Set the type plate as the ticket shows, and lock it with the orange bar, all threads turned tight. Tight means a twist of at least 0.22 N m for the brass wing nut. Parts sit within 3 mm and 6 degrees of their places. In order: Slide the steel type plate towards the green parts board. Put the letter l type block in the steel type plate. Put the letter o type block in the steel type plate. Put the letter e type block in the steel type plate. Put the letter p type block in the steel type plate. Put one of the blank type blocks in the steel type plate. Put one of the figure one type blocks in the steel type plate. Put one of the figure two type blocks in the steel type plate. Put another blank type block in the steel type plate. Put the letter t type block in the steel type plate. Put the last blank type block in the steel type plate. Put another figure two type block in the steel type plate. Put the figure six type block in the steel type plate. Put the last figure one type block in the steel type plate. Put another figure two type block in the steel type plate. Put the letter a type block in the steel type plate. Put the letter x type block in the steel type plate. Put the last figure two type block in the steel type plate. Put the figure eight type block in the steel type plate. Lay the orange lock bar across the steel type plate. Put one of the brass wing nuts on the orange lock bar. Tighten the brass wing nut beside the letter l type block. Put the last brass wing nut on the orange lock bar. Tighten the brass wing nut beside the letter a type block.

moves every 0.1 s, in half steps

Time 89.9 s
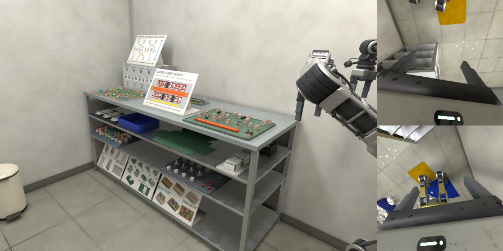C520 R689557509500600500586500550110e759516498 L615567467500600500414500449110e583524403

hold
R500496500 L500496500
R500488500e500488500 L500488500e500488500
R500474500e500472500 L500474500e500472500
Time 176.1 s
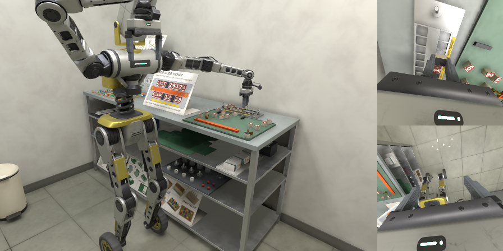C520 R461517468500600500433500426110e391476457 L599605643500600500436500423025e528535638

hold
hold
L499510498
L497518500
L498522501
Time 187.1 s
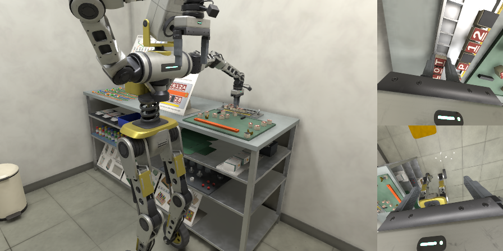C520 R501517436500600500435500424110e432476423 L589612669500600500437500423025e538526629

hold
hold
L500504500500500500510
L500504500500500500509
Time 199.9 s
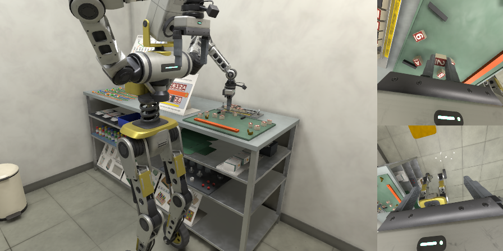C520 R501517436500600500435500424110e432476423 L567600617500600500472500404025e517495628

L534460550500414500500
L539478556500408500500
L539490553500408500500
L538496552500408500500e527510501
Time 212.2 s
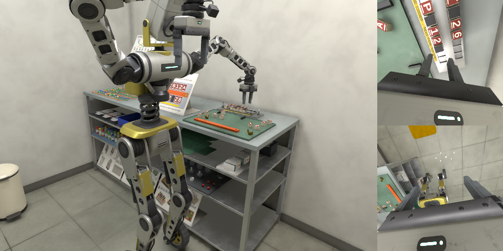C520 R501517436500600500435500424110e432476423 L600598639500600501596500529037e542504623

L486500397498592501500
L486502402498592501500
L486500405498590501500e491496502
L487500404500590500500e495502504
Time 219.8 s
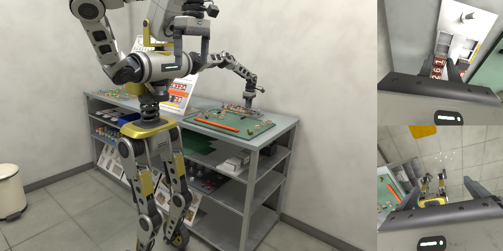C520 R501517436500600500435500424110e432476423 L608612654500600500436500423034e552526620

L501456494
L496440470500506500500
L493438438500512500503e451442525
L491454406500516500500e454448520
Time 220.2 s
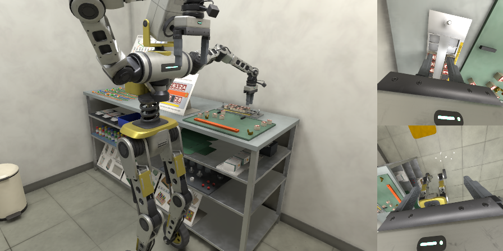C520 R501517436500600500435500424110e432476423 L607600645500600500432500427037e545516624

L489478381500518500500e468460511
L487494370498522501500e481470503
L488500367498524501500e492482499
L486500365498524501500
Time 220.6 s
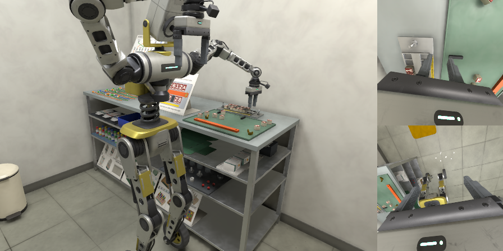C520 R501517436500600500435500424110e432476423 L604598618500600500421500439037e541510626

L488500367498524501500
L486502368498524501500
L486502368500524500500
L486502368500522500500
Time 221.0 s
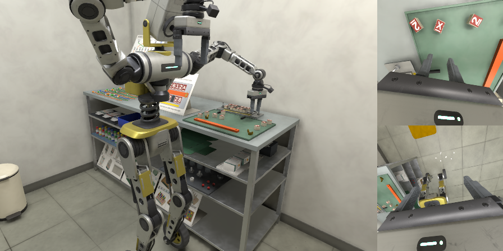C520 R501517436500600500435500424110e432476423 L601598589500600501411501454037e545511624

L486504371498520501500
L489512387498518501500
L491522408500514500500
L494530440499508498500
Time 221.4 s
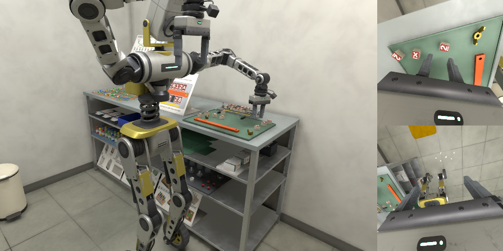C520 R501517436500600500435500424110e432476423 L599601567500600500406500465037e554522619

L496534464
L498528486498502501500
L499518496
L500508500500500500500
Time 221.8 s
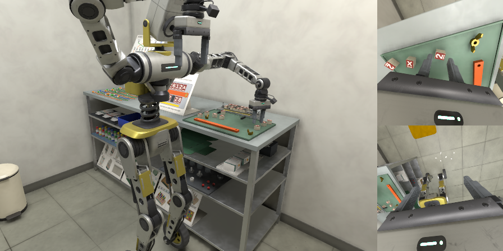C520 R501517436500600500435500424110e432476423 L598607564500600500406500466037e556526617

hold
hold
L502514499
L502526499500498500500
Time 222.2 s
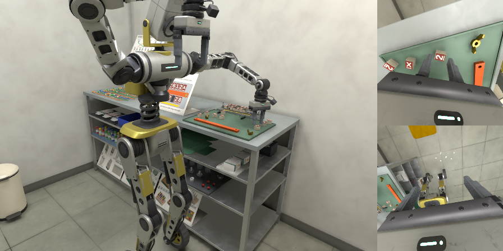C520 R501517436500600500435500424110e432476423 L598609564500600500406500466037e557527617

L500530497
L500526500
L498516501
L500508500500500500478
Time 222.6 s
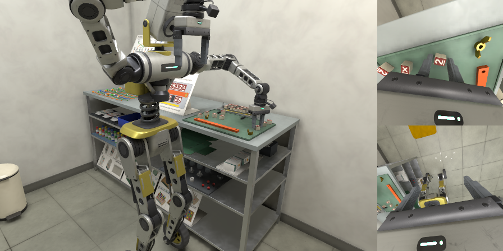C520 R501517436500600500435500424110e432476423 L598613564500600500406500465036e558529616

hold
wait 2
L500498500
L500478500
L500454503
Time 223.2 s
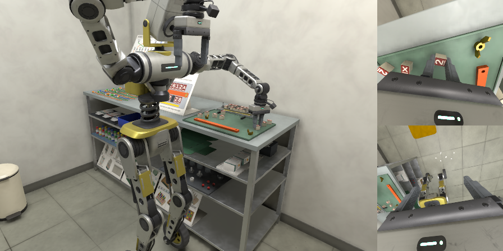C520 R501517436500600500435500424110e432476423 L598613563500600500406500465025e557528616

L503430519500496500500
L506420542500492500500
L513438578500486500500e456448532
L517466611500482500500e452450530
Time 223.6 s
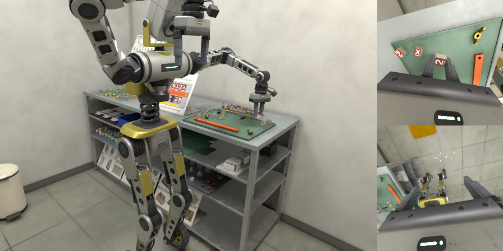C520 R501517436500600500435500424110e432476423 L600597573500600500409500460025e551519621

L521486628500480500500e455450522
L519496632500478500500e465460514
L521500631500476500500
L522500633500474500500
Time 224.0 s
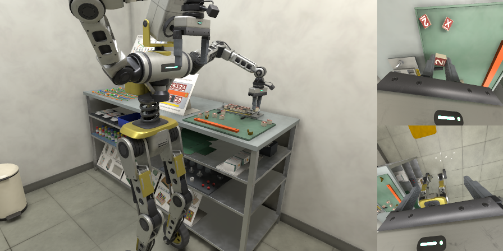C520 R501517436500600500435500424110e432476423 L604595600500600499416500445025e543511625

L521500634503476500500
L521500634502476499500
L519502632502478499500
L521504628500478500500
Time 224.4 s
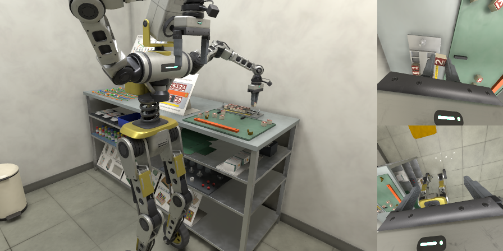C520 R501517436500600500435500424110e432476423 L609595629500600499428500431025e543511625

L518514612500482500500
L516526591503486500500
L510534559503492500500
L506536532502496499500
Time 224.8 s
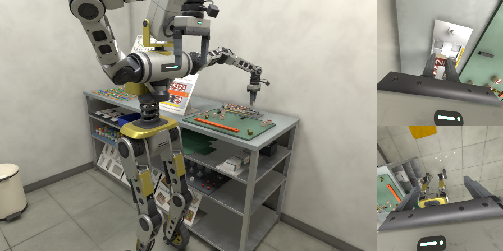C520 R501517436500600500435500424110e432476423 L612600649500600499435499424025e550521622

L502530512
L500520503
L498510501
L500504500
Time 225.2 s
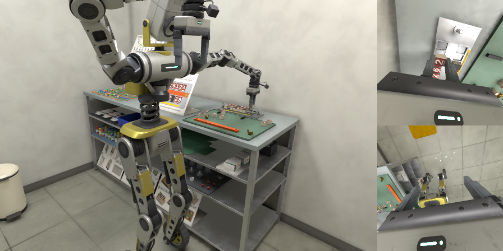C520 R501517436500600500435500424110e432476423 L612605650501600500436500423025e552523621

L500502500
hold
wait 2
L502508499
L502518499
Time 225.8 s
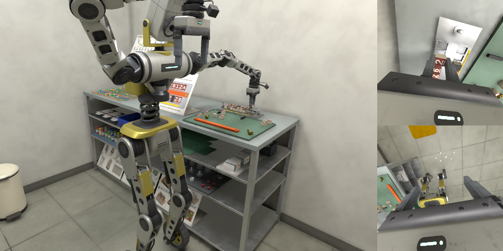C520 R501517436500600500435500424110e432476423 L612605650501600500436500423025e552524620

L502522499
L500520500
L500518500
L500518500
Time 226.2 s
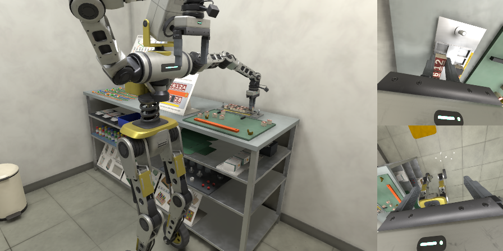C520 R501517436500600500435500424110e432476423 L613610650501600500436500423025e554526619

L500516500
L500514500
hold
hold
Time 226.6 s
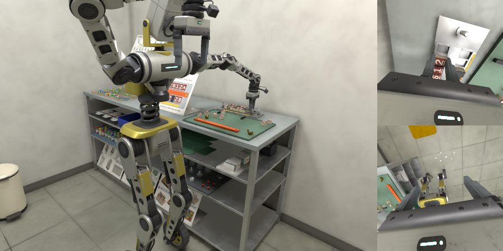C520 R501517436500600500435500424110e432476423 L613612650501600500436500423025e555528618

hold
L502502499500500500510
L502502499500500500509
hold
L498500501
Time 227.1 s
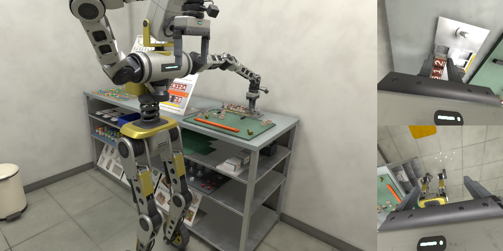C520 R501517436500600500435500424110e432476423 L613613650501600500436500423034e555528618

L498496501
L498478501
L496456498500494500500
L479444494500468500503
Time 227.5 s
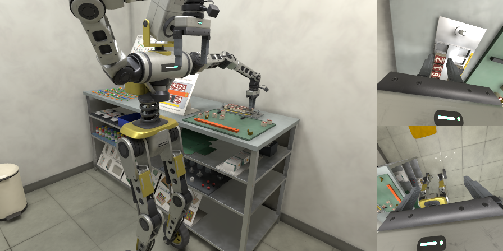C520 R501517436500600500435500424110e432476423 L612608650500600500437500422034e553525620

L461444488500440500500e446436532
L443456482500420500500e440434532
L431474480498408501500e441432520
L428488479498404501500
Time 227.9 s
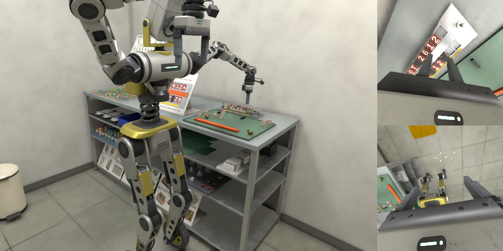C520 R501517436500600500435500424110e432476423 L601599647500600500486501401037e540510626

L430496478498404501500
L432500478498404501500
L434500480500402500500
L434500480500404500500
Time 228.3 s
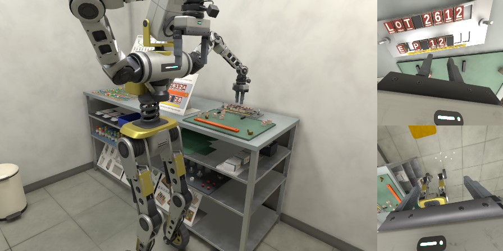C520 R501517436500600500435500424110e432476423 L586598643500600500555500416037e534497625

L431500480498404501500
L428502479498404501500
L428506479500406500500
L431514480500416500500
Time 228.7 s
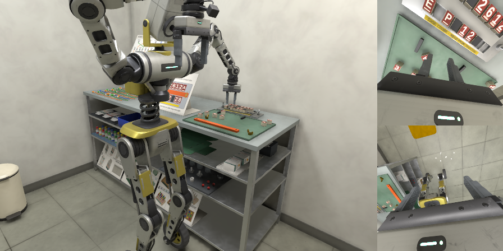C520 R501517436500600500435500424110e432476423 L571599638500600500596500472037e531487619

L441520482498430501500e500484487
L458528488498452501500e506500498
L475532492500474500500e511512504
L488528495500488500500
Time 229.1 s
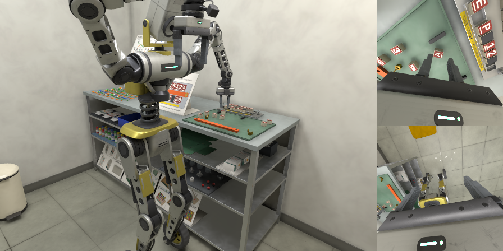C520 R501517436500600500435500424110e432476423 L561604635500600500600500510037e532486618

L496518498
hold
L500502500
hold
hold
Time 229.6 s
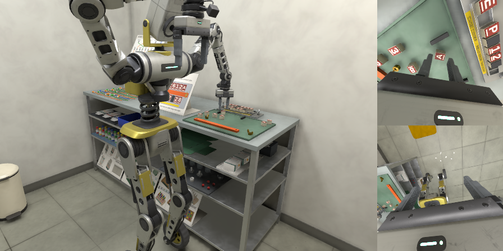C520 R501517436500600500435500424110e432476423 L561607635500600500599500512037e533487619

L498514501
L498526501
L500530500
L500526500
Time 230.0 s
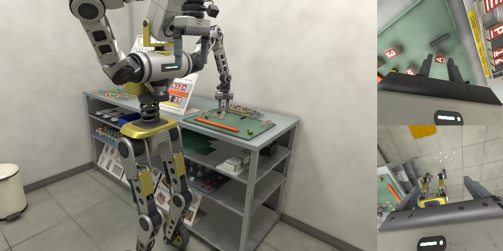C520 R501517436500600500435500424110e432476423 L561611635500600500599500512037e535490620

L500516500
L501508502500500500478
hold
hold
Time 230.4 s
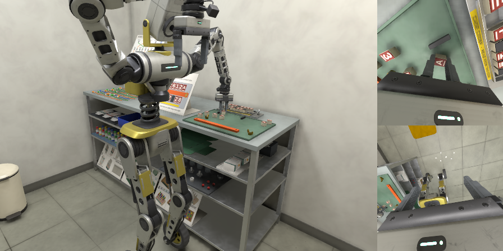C520 R501517436500600500435500424110e432476423 L561613635500600500599500512025e536492621

hold
L500496500
L500478500
L502456499500504500500
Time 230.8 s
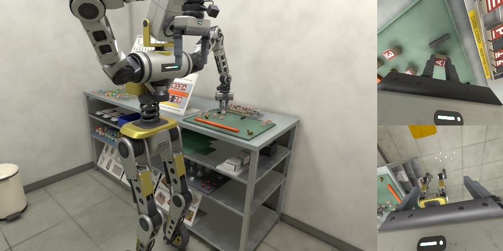C520 R501517436500600500435500424110e432476423 L561610635500600500599500511025e536491620

L514434501500524500500
L531424506500548500500
L556438513500574500500
L575464515500590500500
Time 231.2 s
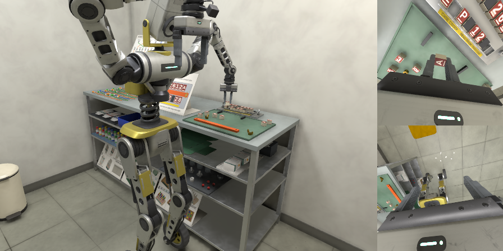C520 R501517436500600500435500424110e432476423 L569596637500600500595500470025e529484618

L582484517500596500500
L582494517500598500500
L578500515500598500500e517558527
L577502514500598500500
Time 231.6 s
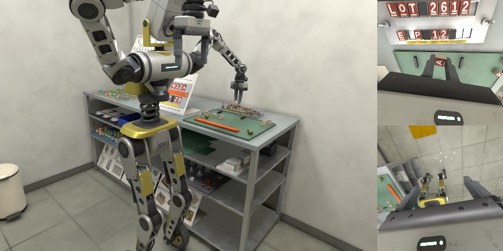C520 R501517436500600500435500424110e432476423 L587595640499600500551500414025e532494624

L578500515500598500500
L578500515500598497500
L579504517500598497500
L582508517500596500500
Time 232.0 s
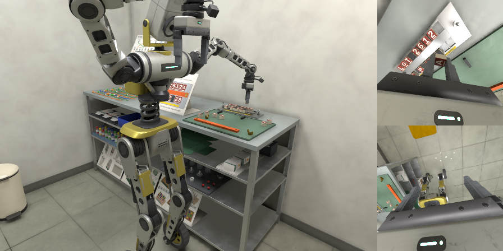C520 R501517436500600500435500424110e432476423 L604596644500600500481500402025e540507626

L578516515500586500500
L567524514502572499500
L547532510502552499500
L526536507502532499500
